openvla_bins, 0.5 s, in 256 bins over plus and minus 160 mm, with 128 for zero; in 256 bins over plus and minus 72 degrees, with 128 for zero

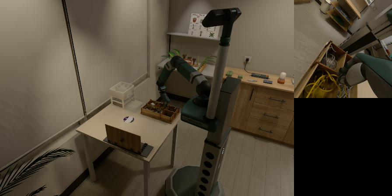R 172 82 1956, -20 82 53, 66 51 -55, 0, tips 16 37 125, 24 51 126, 7 53 126. Base. Camera 1151, 0 -86 -51

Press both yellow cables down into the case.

128 128 128 128 128 128 0 128 138 124 127 124 126 128 123 125 128 128 128
